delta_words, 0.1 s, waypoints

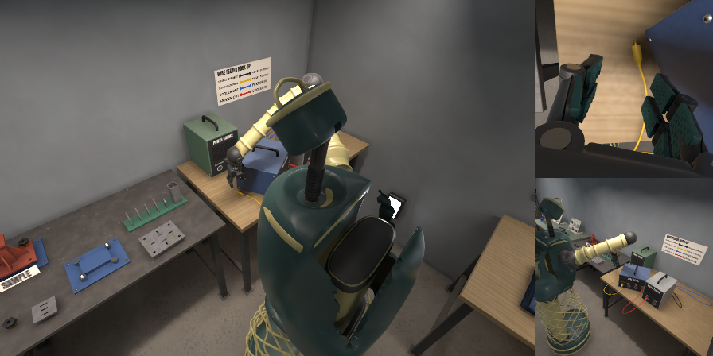R -162 964 1120, -6 97 25, 88 -7 47, 58. Base. Camera 1124, 1 64 77, 100 -1 0

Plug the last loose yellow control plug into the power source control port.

R right 3 down 33 away 4 ccw 15 tipright 7 close 5 B500500500
